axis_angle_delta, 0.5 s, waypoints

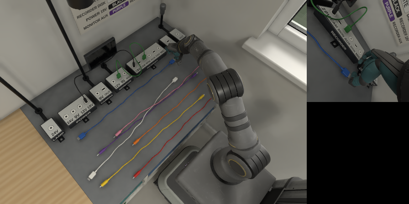R 595 -232 858, 0 -17 -98, 100 0 0, 18, tips 14 18 91, 14 60 92, 6 37 62. Base. Camera 213 326 1655, 29 -34 -90, -69 -72 5

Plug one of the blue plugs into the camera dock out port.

position: -0.1 -0.1 -5.9; rotation: 0.24 0.33 0.91 1.2; gripper: 1.8; thumb: 0.0 0.0 0.0; index: 0.0 0.0 0.0; middle: 0.0 0.0 0.0
base: 0.0 0.0 0.0
